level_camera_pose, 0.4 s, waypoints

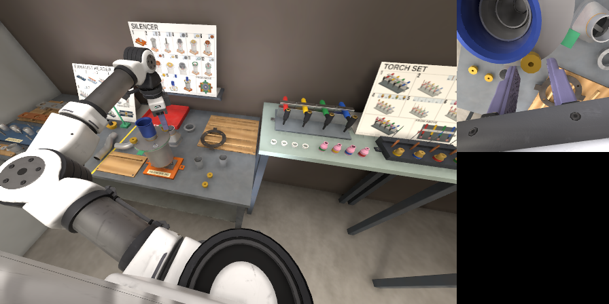R -250 385 489, 0 100 0, -44 0 90, 35. Base. Head 11 49. Camera 610, 0 75 66, 100 0 0
R437596372500600500456500590035 B500500500 E500500

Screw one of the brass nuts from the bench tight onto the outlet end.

R438596373499600499401499515035
